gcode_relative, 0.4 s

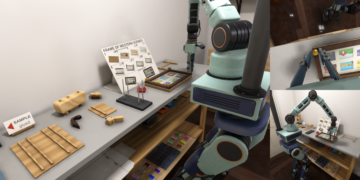R 368 -394 64, 0 0 -100, -6 100 0, 33. Base. Camera -167 747 477, 63 -66 -41, -74 -66 -6

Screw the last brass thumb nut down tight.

G91 G1 X-0.3 Y0.3 Z-0.1 A0.4 B0.0 C51.1 S32.9
